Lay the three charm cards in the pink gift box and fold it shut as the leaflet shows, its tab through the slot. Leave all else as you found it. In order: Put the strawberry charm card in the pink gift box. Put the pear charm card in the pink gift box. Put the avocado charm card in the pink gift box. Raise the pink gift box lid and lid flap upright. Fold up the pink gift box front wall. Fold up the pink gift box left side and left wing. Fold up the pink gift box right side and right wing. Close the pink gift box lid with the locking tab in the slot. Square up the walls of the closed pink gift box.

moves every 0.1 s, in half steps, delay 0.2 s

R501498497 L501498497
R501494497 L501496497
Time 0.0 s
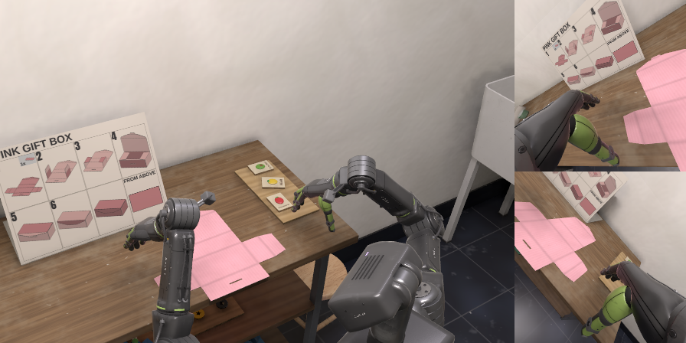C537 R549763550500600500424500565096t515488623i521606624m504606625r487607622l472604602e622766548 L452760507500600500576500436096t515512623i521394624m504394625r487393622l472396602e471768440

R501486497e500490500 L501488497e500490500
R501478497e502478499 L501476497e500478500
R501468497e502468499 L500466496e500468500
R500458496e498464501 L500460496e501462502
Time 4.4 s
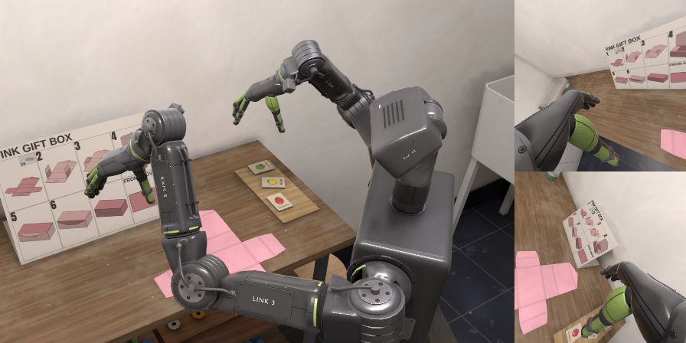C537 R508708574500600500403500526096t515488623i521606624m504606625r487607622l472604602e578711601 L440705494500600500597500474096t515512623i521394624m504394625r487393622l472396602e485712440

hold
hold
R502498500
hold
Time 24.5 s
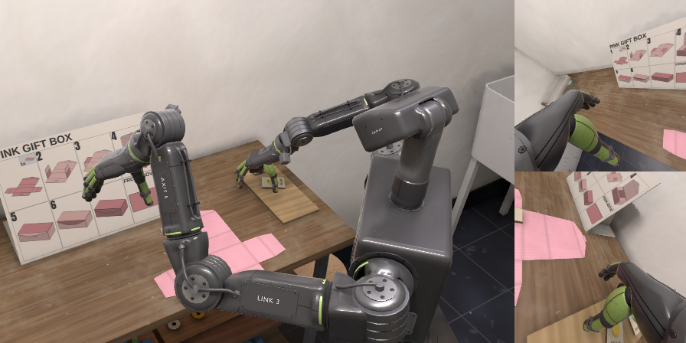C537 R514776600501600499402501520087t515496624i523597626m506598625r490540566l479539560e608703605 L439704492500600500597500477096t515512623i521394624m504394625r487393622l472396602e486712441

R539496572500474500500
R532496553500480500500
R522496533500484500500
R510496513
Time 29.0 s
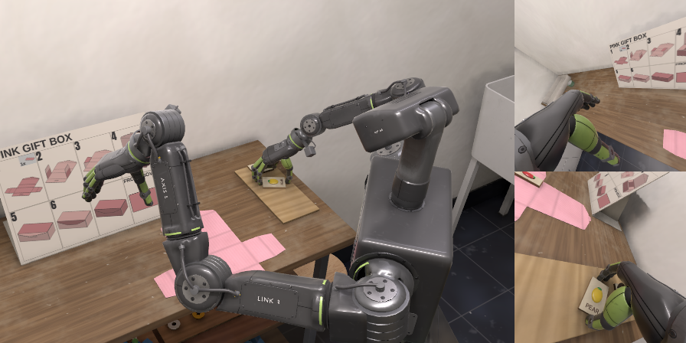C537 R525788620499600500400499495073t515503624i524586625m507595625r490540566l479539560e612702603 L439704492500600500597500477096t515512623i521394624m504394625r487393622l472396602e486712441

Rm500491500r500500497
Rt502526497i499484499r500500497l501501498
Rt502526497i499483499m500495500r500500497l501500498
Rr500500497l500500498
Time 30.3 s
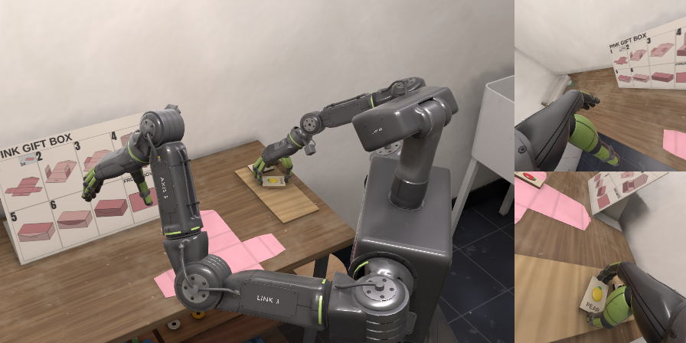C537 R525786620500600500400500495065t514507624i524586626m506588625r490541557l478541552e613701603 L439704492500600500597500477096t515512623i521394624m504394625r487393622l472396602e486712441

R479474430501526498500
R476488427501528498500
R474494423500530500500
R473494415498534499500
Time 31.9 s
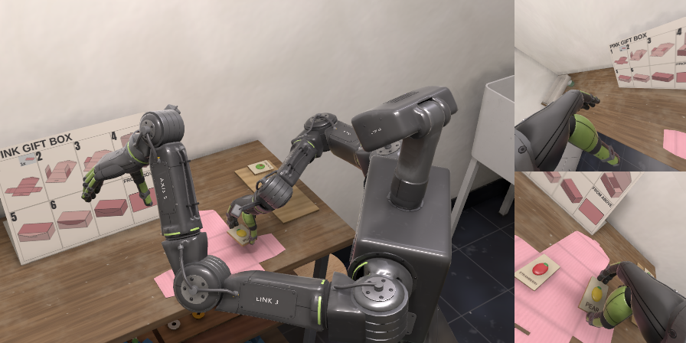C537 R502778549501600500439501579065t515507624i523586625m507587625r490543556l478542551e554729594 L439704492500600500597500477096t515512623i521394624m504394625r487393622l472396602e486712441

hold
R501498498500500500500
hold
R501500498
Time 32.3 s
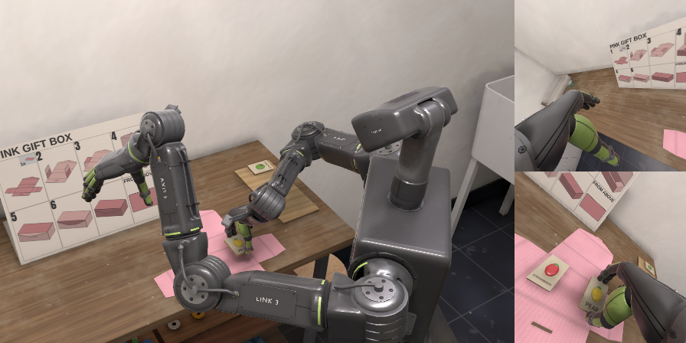C537 R500781543502600500446501584064t516507624i523586625m507587625r490543556l478542551e548731590 L439704492500600500597500477096t515512623i521394624m504394625r487393622l472396602e486712441

R501506498500502503500t501525497i499482498
R500516500t500521496i501487499m499488499
R497524500502502501500t500513497i501491499m499487498
R501494498500500500500t498494503i502500502m499496501r500497511l501497509
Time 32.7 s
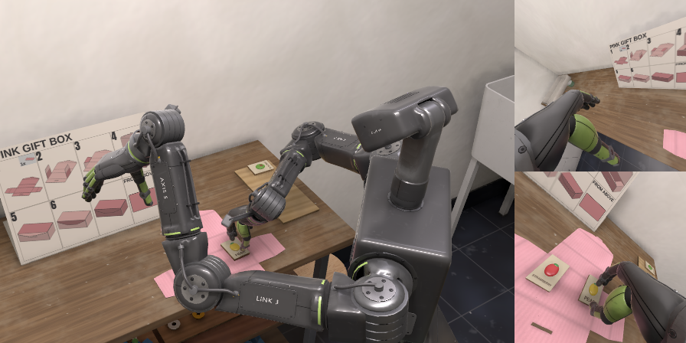C537 R500781543501600500447501585032t517529622i521570624m507582624r490543556l478542551e548731590 L439704492500600500597500477096t515512623i521394624m504394625r487393622l472396602e486712441

Rt498491504i501501502m500498502
Rt498493503i501499501m500498502
R502498497t500501501i500495500m500496500r500500502
Rt500504500i500495500m500495500
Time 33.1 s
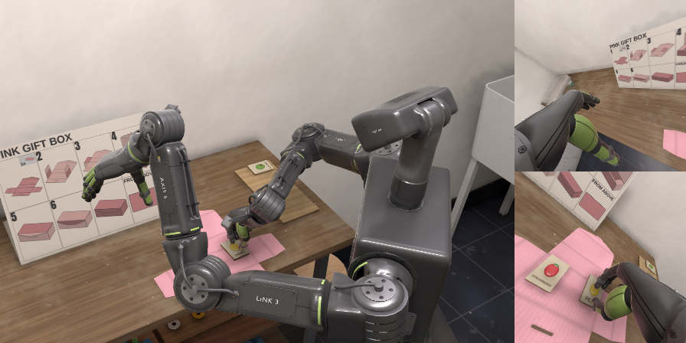C537 R500782543500600499447501585024t515531623i524566625m506574625r490540564l479539558e548732590 L439704492500600500597500477096t515512623i521394624m504394625r487393622l472396602e486712441

Rt500504500i500496500m500495500
Rt500504500i500495500m500495500
Rt500503500i500495500m500495500
Rt500503500i500495500m500495500
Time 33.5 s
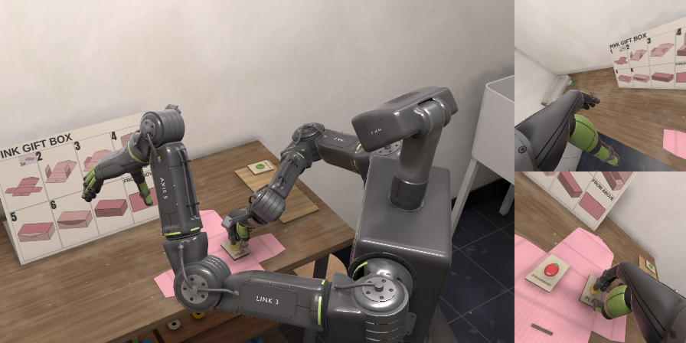C537 R500782543501600499447501585018t515532624i524561625m506568625r490540566l479539560e548732590 L439704492500600500597500477096t515512623i521394624m504394625r487393622l472396602e486712441

Rt500504500i500495500m500495500
Ri500495500m500495500
Rt500504500i500496500m500495500
Rt500496500i500504500m500502500
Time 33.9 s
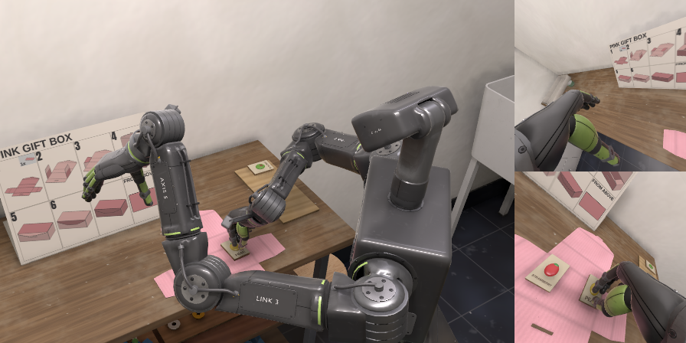C537 R500782543501600499447501585006t515537624i524554626m506561625r490540566l479539560e548732590 L439704492500600500597500477096t515512623i521394624m504394625r487393622l472396602e486712441

Rt500481500i500521500m500515500
Rt500470500i500529500m500527500
Rt500464500i501532501m500530501
Rt500474500i500527500m500524500
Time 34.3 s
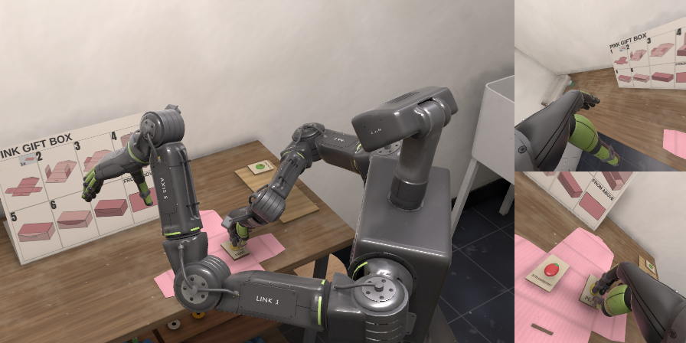C537 R500782543501600499447501585013t515533625i524559626m506563625r490540566l479539560e548732590 L439704492500600500597500477096t515512623i521394624m504394625r487393622l472396602e486712441

Ri499516499
hold
hold
R501498498
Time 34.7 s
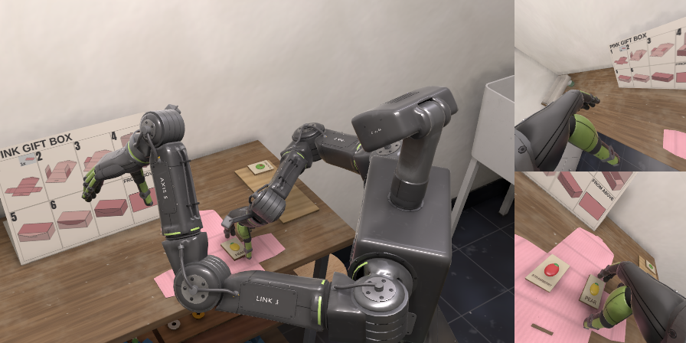C537 R500782543500600499447501585083t515497625i524595626m506596626r490540566l479539560e548732590 L439704492500600500597500477096t515512623i521394624m504394625r487393622l472396602e486712441

R498500503
R494504511502500501500
R492506517
R492508517502498501500
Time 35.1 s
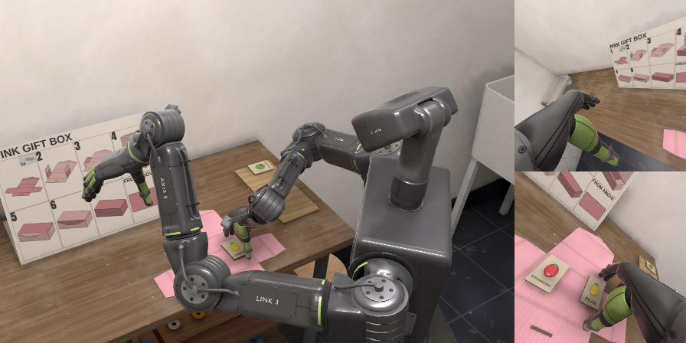C537 R500782544500600499447501585086t515496625i523597626m506597626r490540566l479539560e549732590 L439704492500600500597500477096t515512623i521394624m504394625r487393622l472396602e486712441

R494514511502498501500
R498522503
R501522498
R505518491
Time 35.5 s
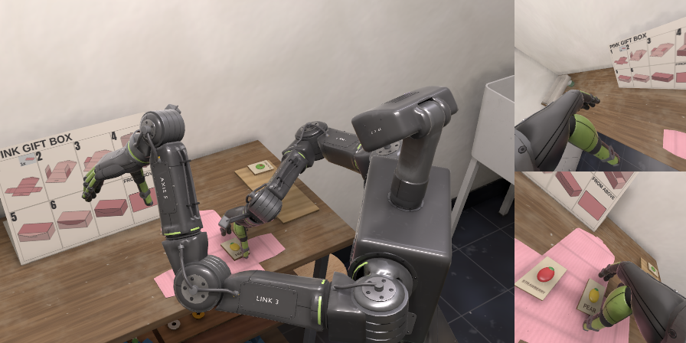C537 R498786547500600501447499585086t515496625i523597626m506597626r490540566l479539560e551731591 L439704492500600500597500477096t515512623i521394624m504394625r487393622l472396602e486712441

R508510486
R512502482
R515500478
R515500478
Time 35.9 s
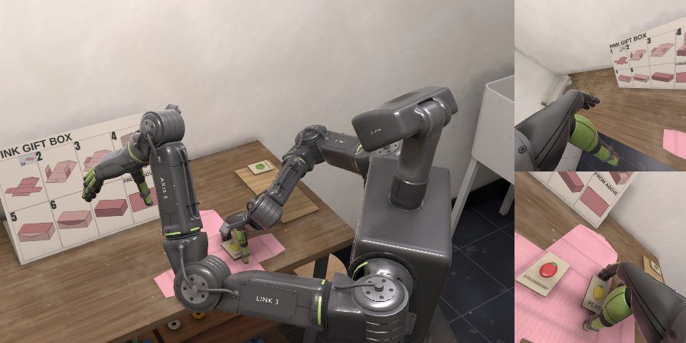C537 R498789546499600501447499585087t515496625i523597626m506599625r490540566l479539560e551734590 L439704492500600500597500477096t515512623i521394624m504394625r487393622l472396602e486712441

R512500479m500497500e489502491
R512500482
Rm500496500
R504500495
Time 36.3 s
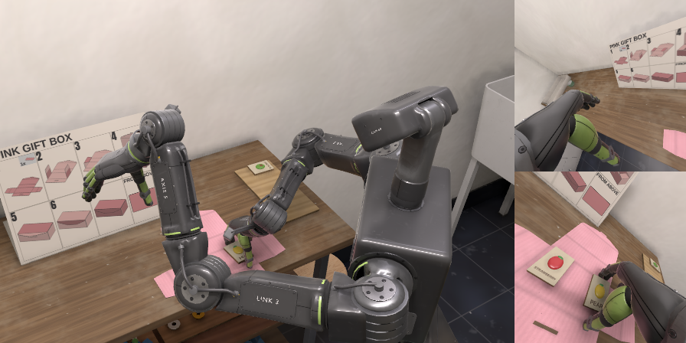C537 R501789542499600501447499585087t515496625i523597626m506599625r490540566l479539560e549735589 L439704492500600500597500477096t515512623i521394624m504394625r487393622l472396602e486712441

hold
hold
R502498494498508499500
R500498490498516499500m500497501
R499498492500518500500m500497501
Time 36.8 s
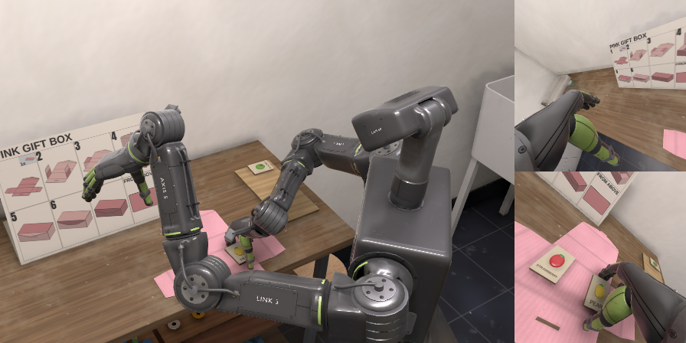C537 R501789541499600501447499585087t515496625i523597626m506598625r490540566l479539560e548735588 L439704492500600500597500477096t515512623i521394624m504394625r487393622l472396602e486712441

R499498494500516500500
R500492497500510500500m500498500e489498494
R500486500500502500500e490486502
R502476504500492500500m500501500e494468513
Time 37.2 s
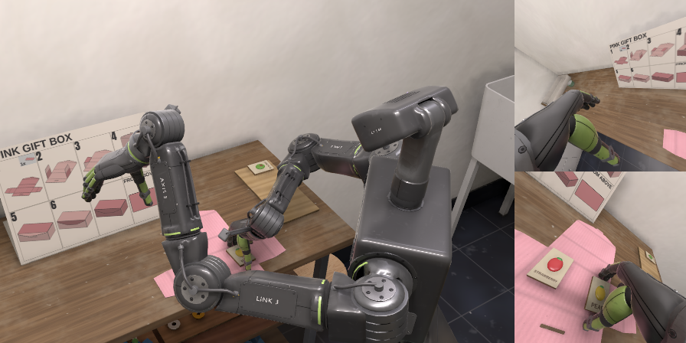C537 R501789540499600501457499590086t515496625i523597626m507596626r490540566l479539560e546738585 L439704492500600500597500477096t515512623i521394624m504394625r487393622l472396602e486712441

R504468511500482500500m500502500e504454527
R507460533500468500500m500502500e535442549
R512458558500458500500e576436568
R516462582499452502500
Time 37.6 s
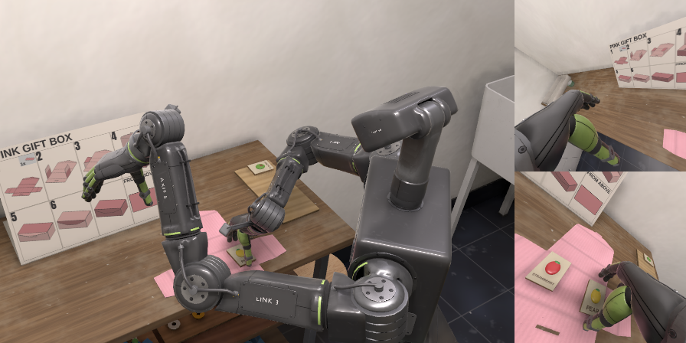C537 R501784541499600501453499588086t515496625i523597626m507596626r490540566l479539560e545731588 L439704492500600500597500477096t515512623i521394624m504394625r487393622l472396602e486712441

R518470596499450502500
R517478603500450500500
R516484608502450501500
R516490608502450501500
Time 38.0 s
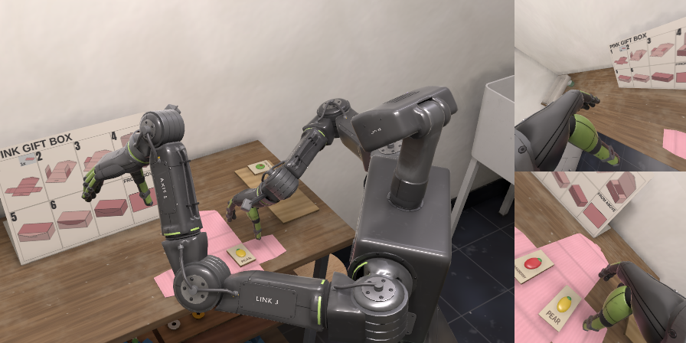C537 R504777559500600500425500566086t515496625i523597626m506597626r490540566l479539560e569717603 L439704492500600500597500477096t515512623i521394624m504394625r487393622l472396602e486712441

R515492607500450500500
R512494600499454502500
R513494592500458503500
R514496585502462501500
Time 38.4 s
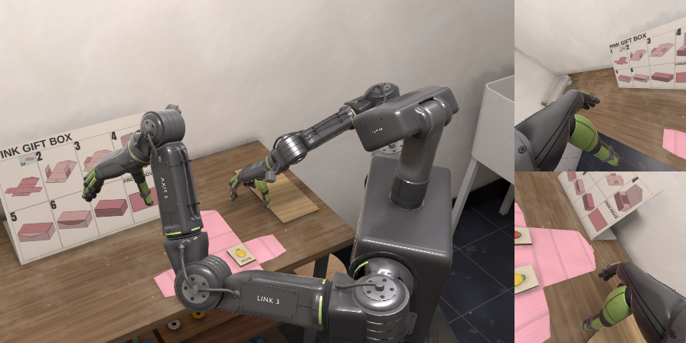C537 R507775583501600500406501533086t515496625i523597626m506597626r490540566l479539560e598707606 L439704492500600500597500477096t515512623i521394624m504394625r487393622l472396602e486712441

R512496581502464501500
R511496576500464500500
R513496577500464500500
R512496578500462500500
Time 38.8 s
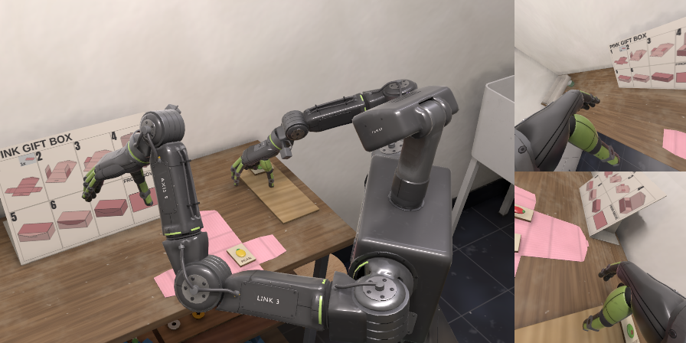C537 R510775603500600500400500504086t515496625i523597626m506597626r490540566l479539560e607704605 L439704492500600500597500477096t515512623i521394624m504394625r487393622l472396602e486712441

R512496578500460500500
R512496581500460503500
R514496588500458503500
R513496577500462500500
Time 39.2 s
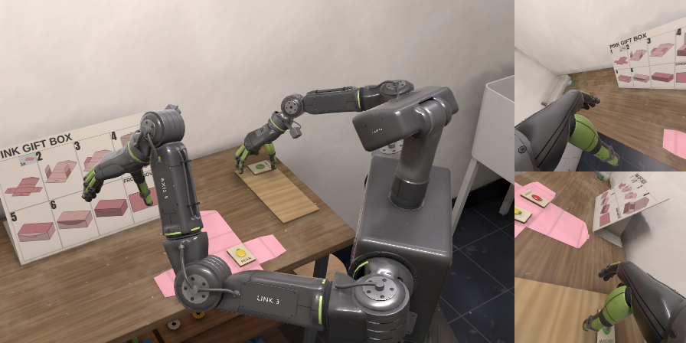C537 R512775621501600500403501476086t515496625i523597626m506597626r490540566l479539560e604705606 L439704492500600500597500477096t515512623i521394624m504394625r487393622l472396602e486712441

R509496553500474500500
R506496528502486501500
R504496508503494500500
hold
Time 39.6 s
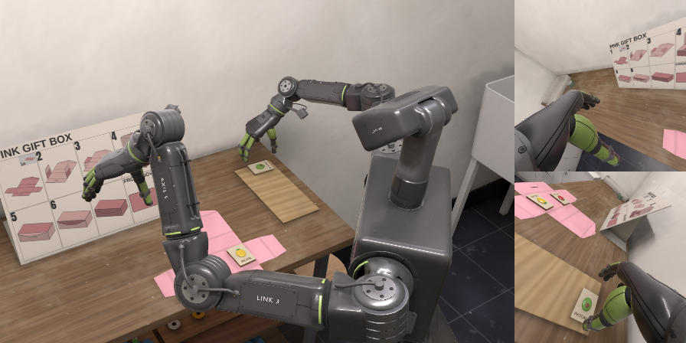C537 R514774637500600499413499451086t515496625i523597626m506597626r490540566l479539560e591709607 L439704492500600500597500477096t515512623i521394624m504394625r487393622l472396602e486712441

hold
R503500500
R504510501
R508522499
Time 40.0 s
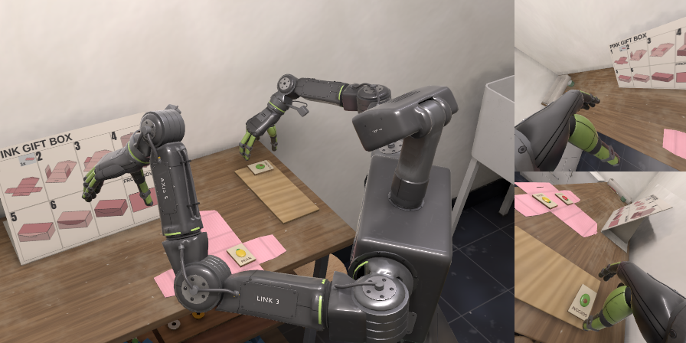C537 R514774639500600500414500449086t515496625i523597626m506597626r490540566l479539560e590710607 L439704492500600500597500477096t515512623i521394624m504394625r487393622l472396602e486712441

R511532499
R511540499499500502500
R507538498
R502532497e483510499
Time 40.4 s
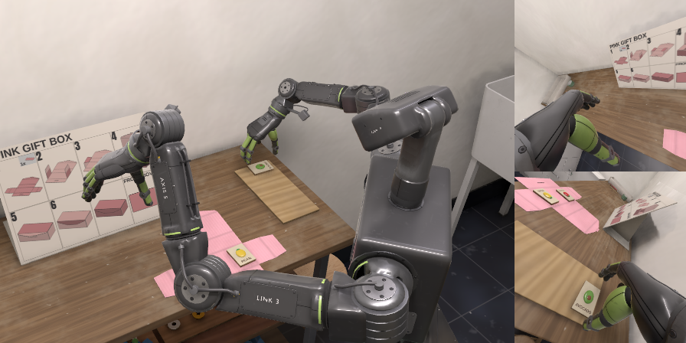C537 R516779639500600500414500449086t515496625i523597626m506597626r490540566l479539560e589711607 L439704492500600500597500477096t515512623i521394624m504394625r487393622l472396602e486712441

R501522498e483506499
R501512498
R502506497
Rm500501500
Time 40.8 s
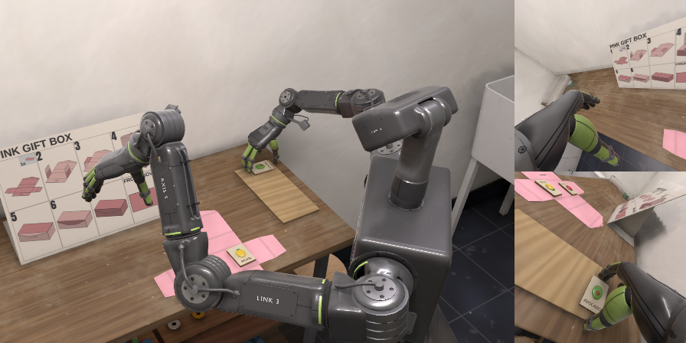C537 R516787640499600500414499449086t515496625i523597626m506597626r490540566l479539560e587713606 L439704492500600500597500477096t515512623i521394624m504394625r487393622l472396602e486712441

hold
Rm500501500
hold
R502504497
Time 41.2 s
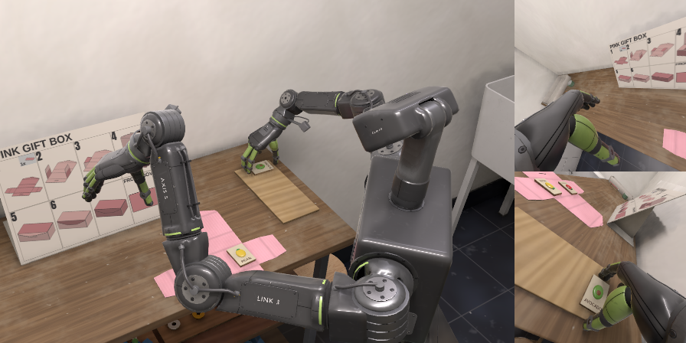C537 R516788640498600500414499449086t515496625i523597626m506597625r490540566l479539560e587713606 L439704492500600500597500477096t515512623i521394624m504394625r487393622l472396602e486712441

Rm499501501
R502506497
hold
hold
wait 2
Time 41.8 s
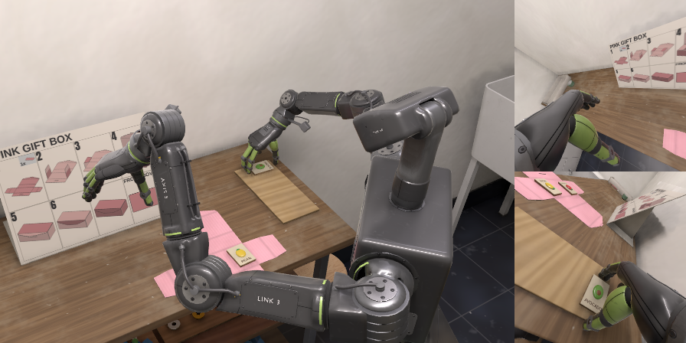C537 R516788640498600499414498449086t515496625i523597626m507597625r490540566l479539560e586714606 L439704492500600500597500477096t515512623i521394624m504394625r487393622l472396602e486712441

R502508497
hold
hold
Rt500501499m499502502
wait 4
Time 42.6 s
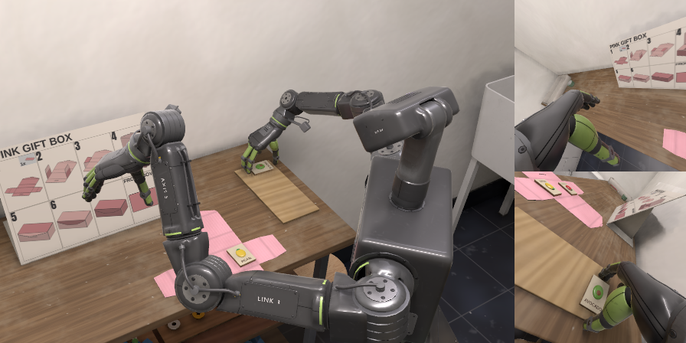C537 R516788640497600499414497449085t515496624i523597626m506597625r490540566l479539560e586714606 L439704492500600500597500477096t515512623i521394624m504394625r487393622l472396602e486712441

Rt500500501m499503501
R502508497
hold
Rm499504500
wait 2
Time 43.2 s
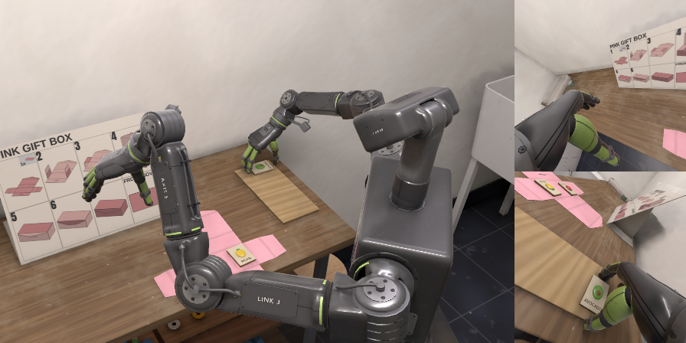C537 R516788640497600499414497449086t515496625i523597626m506597625r490540566l479539560e586714606 L439704492500600500597500477096t515512623i521394624m504394625r487393622l472396602e486712441

Rt500499500i500496500m500496500
Rm500495500
R502506497i500496500m500495501
Ri500496500m500494501
Ri500496500
Ri500496500
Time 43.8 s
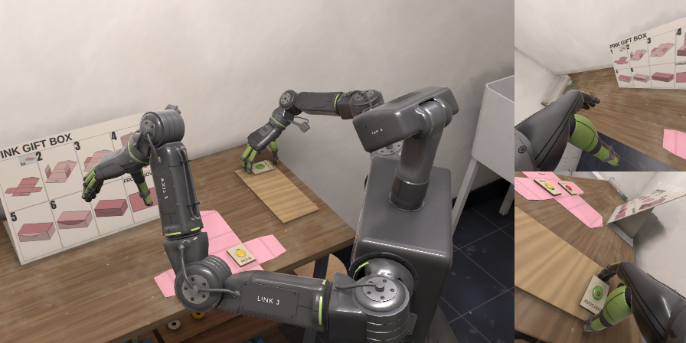C537 R516788639498600499414498449085t515494624i523593626m507595624r490540566l479539560e586714606 L439704492500600500597500477096t515512623i521394624m504394625r487393622l472396602e486712441

Rt500501500i500496500m499494501
Ri500496500
Ri500496500
Ri500495500m500499500
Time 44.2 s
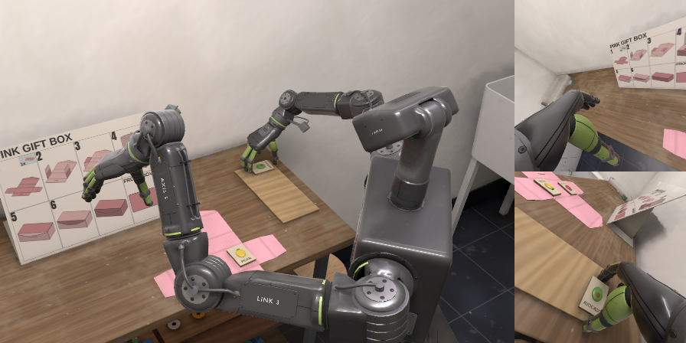C537 R516788639498600499414497449082t515494624i523588625m507594625r490540566l479539560e586714606 L439704492500600500597500477096t515512623i521394624m504394625r487393622l472396602e486712441

hold
Ri500495500
hold
hold
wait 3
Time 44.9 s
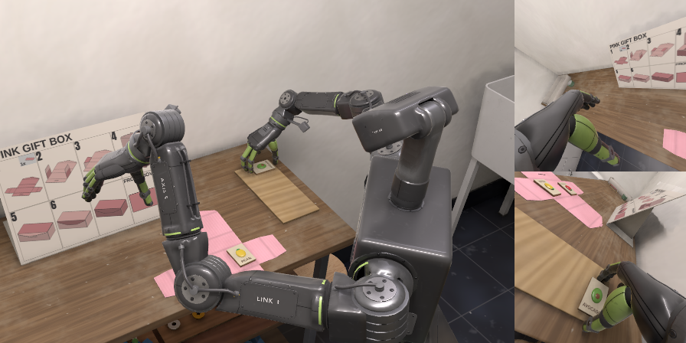C537 R516788639498600499414498449081t515494624i524585625m507594625r490540566l479539560e586714606 L439704492500600500597500477096t515512623i521394624m504394625r487393622l472396602e486712441

Rt500506501i500498500m500497501
Rt500509501i500496500m500495500r500500498l500500498
Rr500500497
Rt500509501i500495500m499494500r500500497l500500498
Rt500510501i500494500m499495500r500500497l501501498
Rt500511501i500493500m500495500r500501498l501501498
Rt500511501i499492500m500495501r500501498l500501498
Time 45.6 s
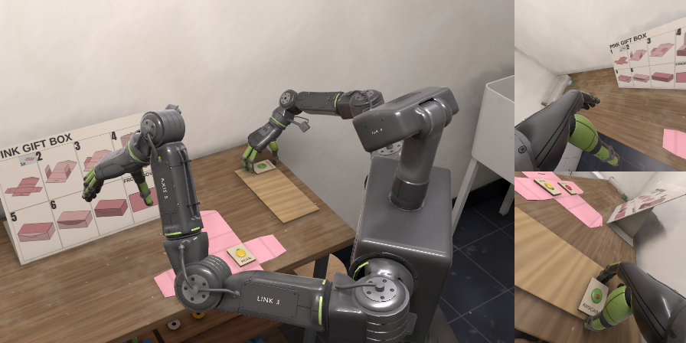C537 R516788640498600499414498449075t515499625i524585625m507591625r490540563l478539558e586714606 L439704492500600500597500477096t515512623i521394624m504394625r487393622l472396602e486712441

Rt501512500i499490499m500495500r500501498l500501498
Rt501512500i499490499r500501498
Rt501514500i499489499m500495500r500501498l500500498
Rt501516500i499487499m500495500
Rt501518500m500495500r500500499l500500499
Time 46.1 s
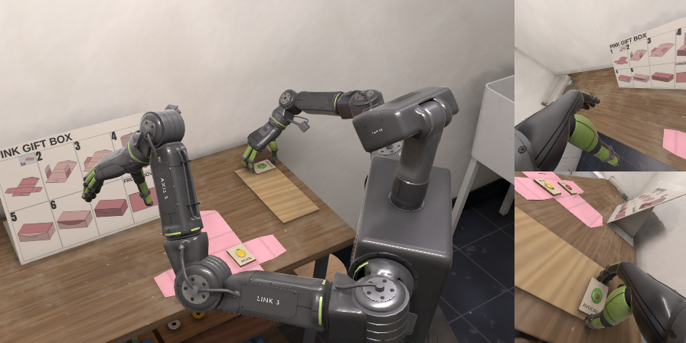C537 R516788640498600500414498449067t515503625i524583625m506586624r490542560l479541554e586714606 L439704492500600500597500477096t515512623i521394624m504394625r487393622l472396602e486712441

Rt502519500i499486499m500494500r500500499
Rt502520500i499485499m500494500r499500498l500501499
R504506498t502522499i499484499m500493500r499501498
R504502498501500496500
R502500497t502524498i498484498l500500499
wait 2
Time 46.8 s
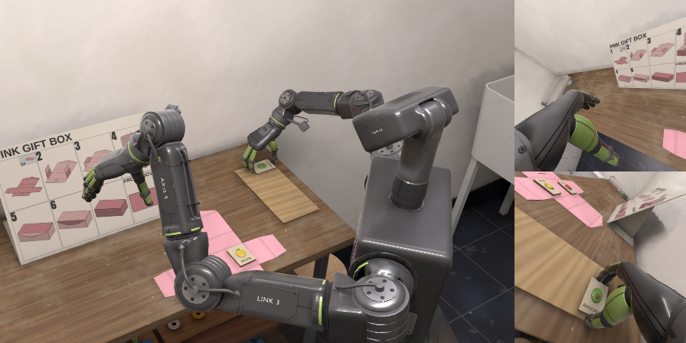C537 R516788640499600500414499449065t515504625i524583626m506584625r489543557l478541552e586714606 L439704492500600500597500477096t515512623i521394624m504394625r487393622l472396602e486712441

hold
R502496497
R502488497
R502468494501502498500
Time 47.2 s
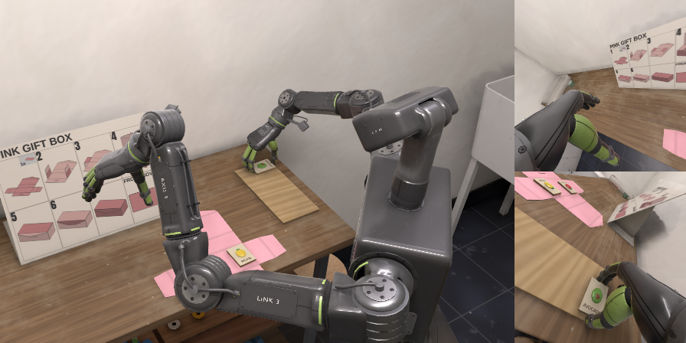C537 R516787640500600500414499449065t515504624i524583625m506584625r489543557l478541551e586713606 L439704492500600500597500477096t515512623i521394624m504394625r487393622l472396602e486712441

R498450486501504498500
R493448464501514498500
R488458439501524498500
R481474415500534500500
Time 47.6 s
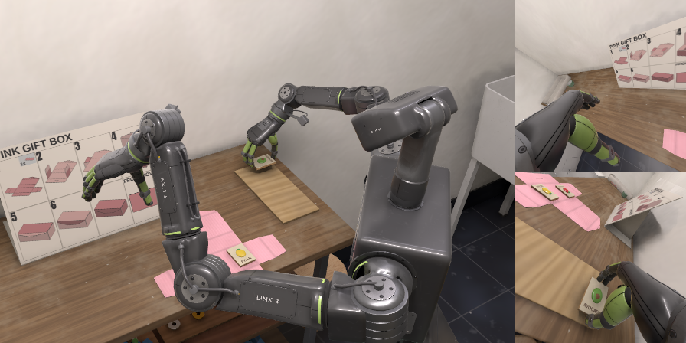C537 R515781638501600500412501452065t515504624i524583625m506584625r489543557l478541551e590711607 L439704492500600500597500477096t515512623i521394624m504394625r487393622l472396602e486712441

R475488400500542500500
R476494399500542500500
R478496406500538500500
R480496413500536500500
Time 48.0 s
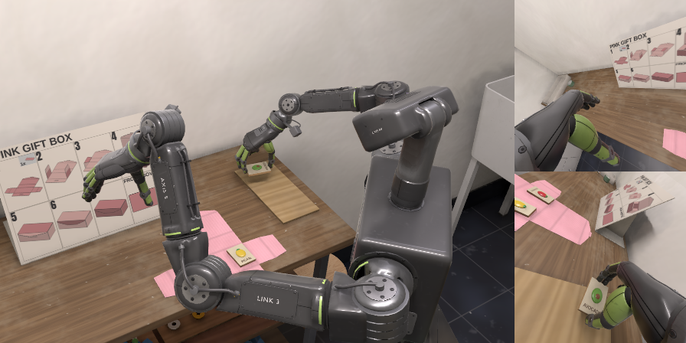C537 R511777619502600501403502477065t515504624i524583625m506584625r489543557l478541551e602706606 L439704492500600500597500477096t515512623i521394624m504394625r487393622l472396602e486712441

R481496415500536500500
R481496415500536500500
R477496410500538500500
R477496404500540500500
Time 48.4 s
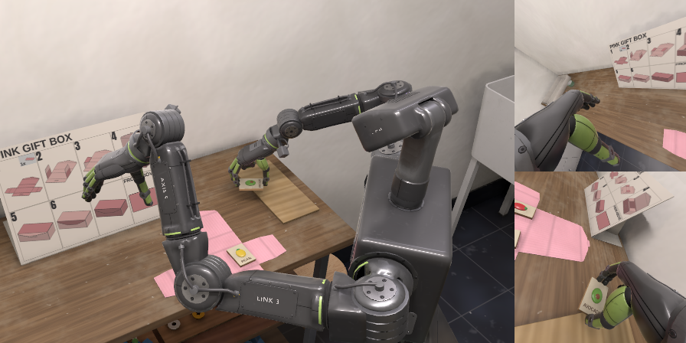C537 R506776600502600501400502505065t515504624i524583625m506584625r489543557l478541551e604705606 L439704492500600500597500477096t515512623i521394624m504394625r487393622l472396602e486712441

R475496400500542500500e424522506
R474496398500546500500t503524499m499493498r500501499e402526501
R473496396502546501500e381530492
R475500393501546498500e367542478
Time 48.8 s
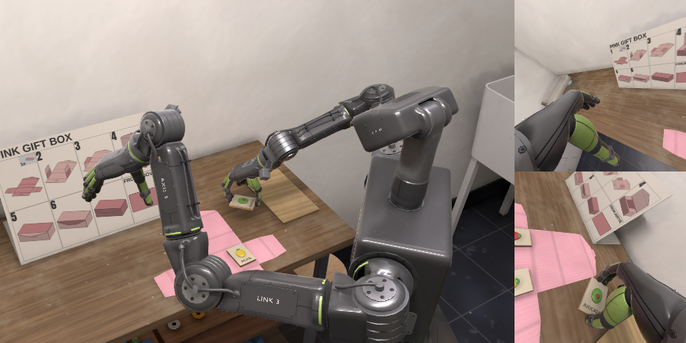C537 R501776579502600500406502534065t515504624i524583625m506584625r489543557l478541551e592709607 L439704492500600500597500477096t515512623i521394624m504394625r487393622l472396602e486712441

R474504395501546498500e356548459
R476512396500546497500e359548443
R476518402500544497500e370548429
R480524407501540498500e387548420
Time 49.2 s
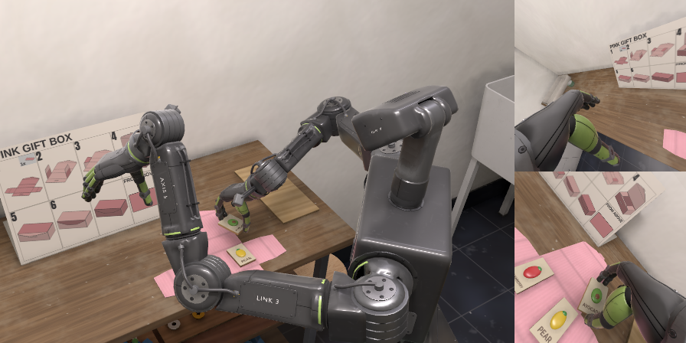C537 R495777556501600501424501565065t516503625i523583625m505583624r490543556l478541551e564717602 L439704492500600500597500477096t515512623i521394624m504394625r487393622l472396602e486712441

R486522425501532498500t501524499
R490514448500520500500e447522448
R496506473500510500500e471504472
R500500490e488498490
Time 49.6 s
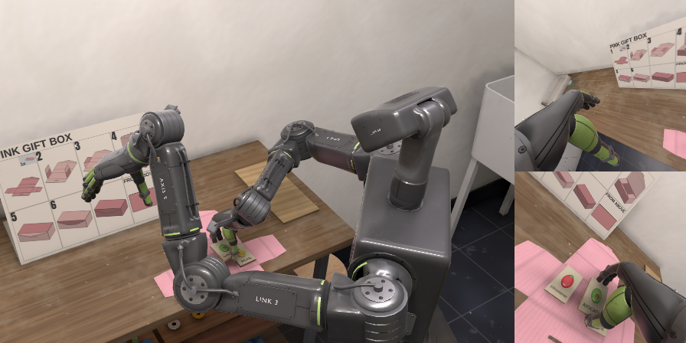C537 R490781537502600501444501583065t516503625i523583625m505583624r490543556l478541551e540728586 L439704492500600500597500477096t515512623i521394624m504394625r487393622l472396602e486712441

hold
R501498498500500500500
hold
R500506500500506500500t500524499m501494499e497496498
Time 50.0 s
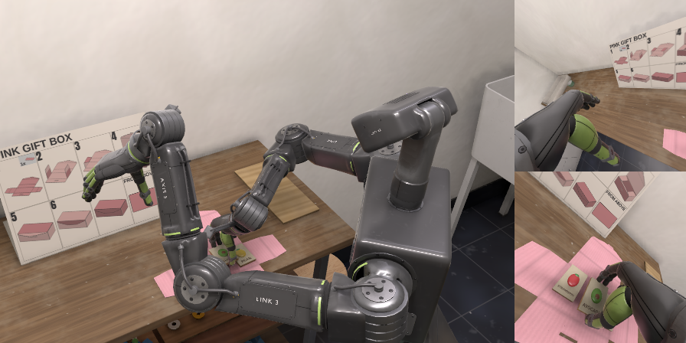C537 R490782535502600501446500584065t515503625i523583625m505583624r490543556l478541551e537728582 L439704492500600500597500477096t515512623i521394624m504394625r487393622l472396602e486712441

R500516503500514503500e491490495
R499522502499514504500e492498494
R500524500500508503500
R502520501502504501500
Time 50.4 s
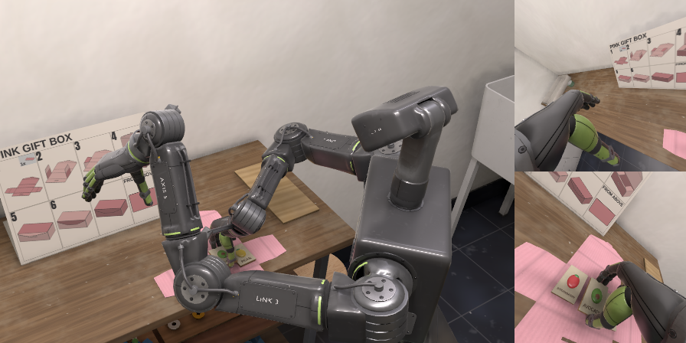C537 R490784536500600501452500588065t514503624i524582625m506584624r490543556l478541551e536727582 L439704492500600500597500477096t515512623i521394624m504394625r487393622l472396602e486712441

R503514500
R501508498
hold
Rt503524499i499484498
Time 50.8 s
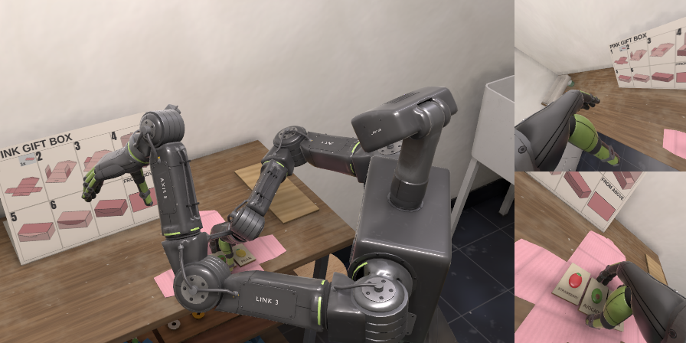C537 R489789536499600501454499589065t514503624i524582625m506584624r490543556l478541551e536729581 L439704492500600500597500477096t515512623i521394624m504394625r487393622l472396602e486712441

hold
Rt503522499i499486498m499494499
R502500497498500499500t501510501i500494500m500497500
Rt499500500i500501500m500501500
Rt499498500i500503500m500503500
